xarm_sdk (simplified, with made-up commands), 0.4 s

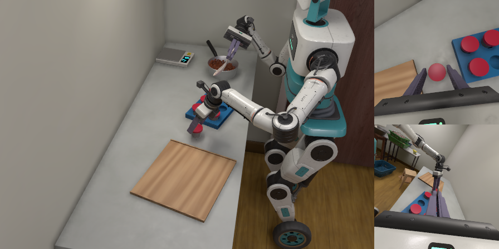R 401 -80 225, 23 94 -24, 91 -12 39, 3. L 525 244 56, 37 -22 -90, -51 -86 0, 66. Base. Camera 422 1508 1091, 9 -77 -63, -99 -12 1
right.set_servo_cartesian([400.9, -80.3, 224.6, 121.1, -62.6, 138.1])
right.set_gripper_position(23)
left.set_servo_cartesian([525.0, 244.0, 56.1, -179.9, -25.3, -30.7])
left.set_gripper_position(441)
base.move(0.0, 0.0, 0.0)

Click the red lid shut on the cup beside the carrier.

right.set_servo_cartesian([400.9, -80.3, 224.7, 121.1, -62.6, 138.1])
right.set_gripper_position(0)
left.set_servo_cartesian([527.4, 243.1, 64.7, -180.1, -24.9, -30.7])
